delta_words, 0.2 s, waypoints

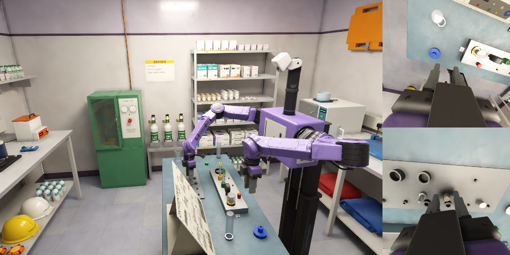R -21 754 1280, 0 100 0, -37 0 93, 36. L 253 579 870, 0 100 0, -24 0 97, 32. Base. Camera 792, 0 32 95, 100 1 0

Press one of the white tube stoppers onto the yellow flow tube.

R down 7 tipaway 0 L right 0 B500500500
